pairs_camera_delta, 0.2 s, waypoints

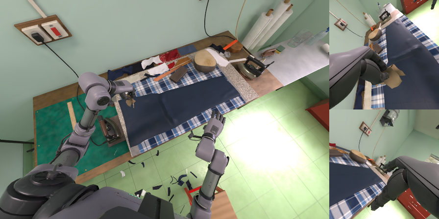R 271 67 659, 28 -13 95, 46 -85 -26, 96, tips 15 -12 123, 26 105 124, 5 106 125, -16 106 122, -40 102 103. L -198 -69 628, -4 39 92, -78 56 -28, 2, tips 15 -39 123, 21 -55 125, 5 -57 125, -11 -51 122, -29 -53 109. Base. Camera 883, 0 -36 -93

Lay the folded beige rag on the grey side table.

R: position x=+0 y=+1 z=+0 rotation rx=-0.1 ry=+0.0 rz=+0.0 | L: position x=+0 y=+0 z=+0 grip=-2 thumb thumb_x=+1 thumb_y=-1 thumb_z=-1 index index_x=+0 index_y=+1 index_z=+0 middle middle_x=+0 middle_y=+0 middle_z=-1 ring ring_x=+0 ring_y=+0 ring_z=+0 little little_x=+0 little_y=-1 little_z=+0 | base forward=+38 left=-53 turn_left=-1.4
